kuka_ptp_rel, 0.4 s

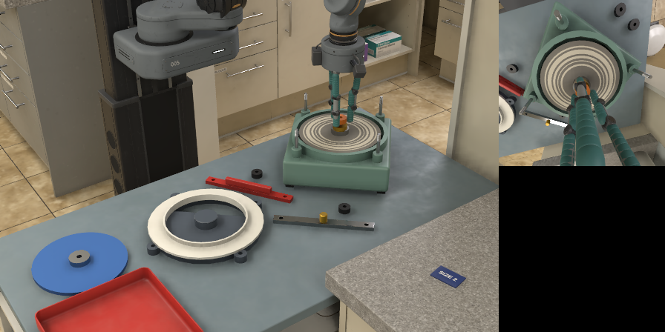R joints -53 37 35 102 -13 51 153, 516 229 137, -1 0 -100, -48 88 1, 32. Torso joints 805. Base. Camera 1741 -803 993, -72 45 -53, 55 84 -3

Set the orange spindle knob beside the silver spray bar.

PTP_REL {A1 0.02, A2 0.05, A3 -0.09, A4 0.15, A5 0.16, A6 -0.08, A7 0.43}
GRIP(25.4)
